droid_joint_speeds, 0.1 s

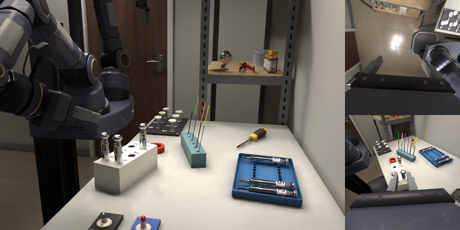R joints 86 40 14 57 30 113 -135, 257 -589 205, 44 79 -43, 87 -49 0, 23. L joints 65 -22 7 79 -8 105 -62, 150 468 457, 0 0 -100, 0 -100 0, 110. Torso joints 564. Base. Camera 508 -1163 362, -12 96 -25, 99 13 0

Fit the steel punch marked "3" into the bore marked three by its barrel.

[0.01, -0.01, 0.00, 0.01, 0.00, 0.00, 0.00, 0.79, 0.00, 0.00, 0.00, 0.00, 0.00, 0.00, 0.00, 0.00, 0.000, 0.000, 0.000, 0.00]
